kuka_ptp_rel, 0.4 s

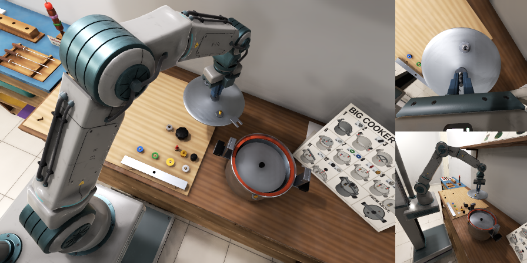R joints 20 31 -2 87 1 63 -74, 575 -202 1038, -1 0 -100, 79 -62 -1, 9. Torso joints 532. Base. Camera 100 -247 1626, 46 7 -88, 36 -93 11

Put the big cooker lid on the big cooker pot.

PTP_REL {A1 4.62, A2 -0.45, A3 -4.67, A4 0.27, A5 2.21, A6 0.36, A7 7.14}
GRIP(0.0)
